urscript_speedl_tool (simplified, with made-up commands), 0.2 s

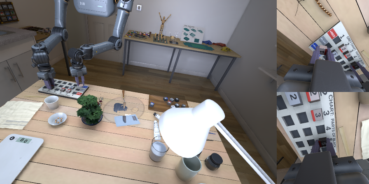R -536 577 742, 0 100 0, -15 0 -99, 24. L -341 545 769, 0 100 0, -85 0 -53, 24. Base. Camera 616, 8 59 80, 99 -13 0

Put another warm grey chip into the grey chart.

right: speedl(in_tool([-0.002, 0.004, 0.013, 0.00, 0.00, 0.00]), a=5)
right: rq_move(255)
left: speedl(in_tool([0.000, 0.000, 0.000, 0.00, 0.00, 0.00]), a=5)
left: rq_move(254)
set_base([0.000, 0.000, 0.00])
